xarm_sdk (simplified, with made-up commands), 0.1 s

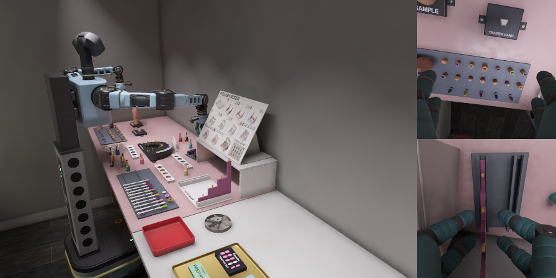R 599 -281 893, 9 1 -100, -5 100 0, 26, tips 18 -21 131, 19 21 131, -19 21 131, -19 -21 131. L 356 421 1016, 0 0 -100, 0 -100 0, 112, tips 19 66 131, 19 -66 131, -19 -66 131, -19 66 131. Base. Camera -332 -1659 1458, 54 77 -33, 82 -58 -1
right.set_servo_cartesian([599.4, -281.2, 893.4, 179.8, 5.0, -177.3])
right.set_gripper_position(196)
right.move_thumb(18.5, -21.1, 130.7)
right.move_index(18.6, 20.8, 131.1)
right.move_middle(-18.6, 20.6, 130.7)
right.move_ring(-18.6, -21.0, 130.9)
left.set_servo_cartesian([356.0, 421.4, 1016.2, 179.9, 0.1, 0.0])
left.set_gripper_position(850)
left.move_thumb(18.6, 66.1, 131.0)
left.move_index(18.6, -66.2, 131.0)
left.move_middle(-18.6, -66.1, 131.0)
left.move_ring(-18.6, 66.1, 131.0)
base.move(0.0, 0.0, 0.0)

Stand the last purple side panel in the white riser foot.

right.set_servo_cartesian([599.2, -281.0, 875.9, 179.8, 5.0, -177.3])
right.set_gripper_position(195)
right.move_thumb(18.5, -21.4, 130.5)
right.move_index(18.6, 21.1, 131.1)
right.move_middle(-18.6, 20.6, 130.6)
right.move_ring(-18.6, -21.2, 130.9)
left.set_servo_cartesian([355.9, 421.4, 1016.3, 179.9, 0.1, 0.0])
